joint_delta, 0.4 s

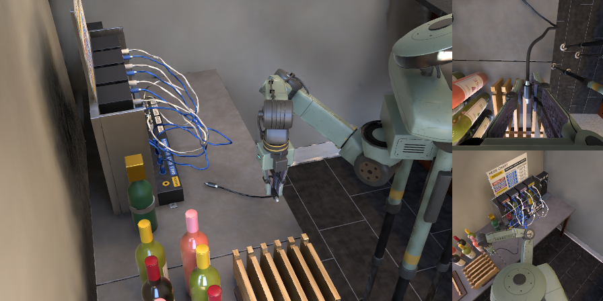R joints 33 112 -57 114 124 -111 -20, 533 172 1036, 2 -4 -100, -92 -38 0, 14. Torso joints 581. Base. Camera 529 1132 1924, 10 -78 -62, -99 -11 -3

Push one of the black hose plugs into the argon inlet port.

R522536439516408474318486 B500500500
